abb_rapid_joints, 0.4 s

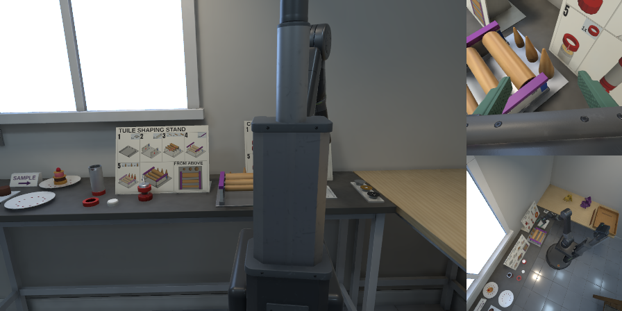R joints 23 36 106 -114 -57 -132, 560 4 165, 36 68 -64, 88 -48 -1, 90. Torso joints 480. Base. Camera -689 34 496, 96 12 -26, 12 -99 -2
MoveAbsJ [22.7,36.2,105.9,-113.6,-56.7,-132.5], vmax, fine, tool0;
g_MoveTo 90.0;
Set_torso [480.1];
Set_base [0.0,0.0,0.0];

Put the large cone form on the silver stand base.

Stop;
